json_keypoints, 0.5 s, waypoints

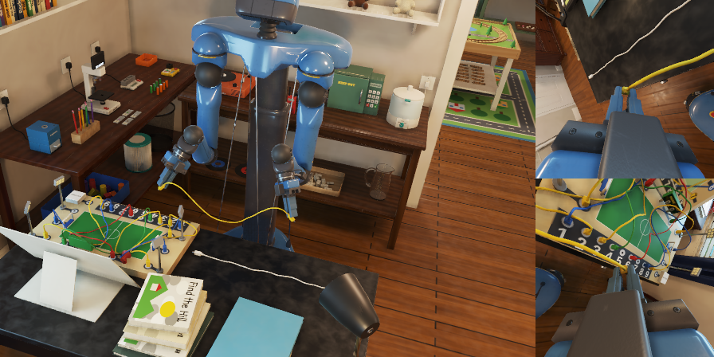R 445 -257 177, 47 -37 -80, 52 -61 59, 12. L 445 256 177, 47 38 -80, -52 -61 -60, 12. Base. Camera 1934 502 1306, -81 -19 -55, -28 96 8
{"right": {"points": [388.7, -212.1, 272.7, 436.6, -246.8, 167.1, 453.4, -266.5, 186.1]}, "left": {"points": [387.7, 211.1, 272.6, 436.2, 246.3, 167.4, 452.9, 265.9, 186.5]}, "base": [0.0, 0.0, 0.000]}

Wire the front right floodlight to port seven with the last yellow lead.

{"right": {"points": [388.3, -212.5, 272.8, 439.4, -250.9, 170.8, 449.9, -263.1, 182.6]}, "left": {"points": [387.3, 210.7, 272.9, 438.9, 249.5, 171.3, 449.4, 262.0, 183.4]}, "base": [-2.1, -137.3, 0.001]}
